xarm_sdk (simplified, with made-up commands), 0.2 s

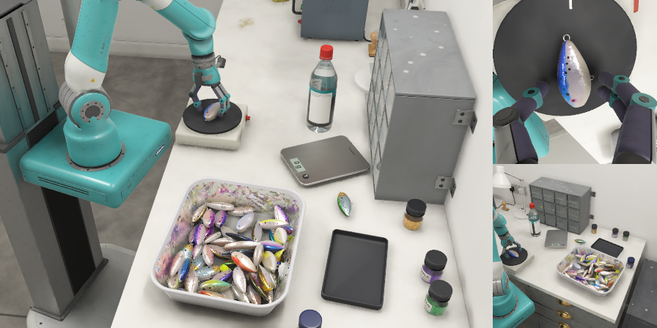R 283 219 71, 16 -10 -98, 98 -6 16, 54, tips 0 -36 122, 10 32 123, -10 32 123. Camera 844 -917 936, -29 71 -64, 93 38 0
arm.set_servo_cartesian([282.8, 219.1, 71.0, 170.5, 4.9, 85.7])
arm.set_gripper_position(434)
arm.move_thumb(0.0, -36.4, 121.7)
arm.move_index(9.7, 32.1, 123.0)
arm.move_middle(-9.7, 32.0, 123.4)

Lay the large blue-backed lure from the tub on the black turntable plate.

arm.set_servo_cartesian([282.4, 220.1, 71.0, 170.4, 5.0, 85.5])
arm.set_gripper_position(484)
arm.move_thumb(0.0, -41.9, 121.5)
arm.move_index(9.7, 32.5, 123.1)
arm.move_middle(-9.7, 32.3, 123.4)
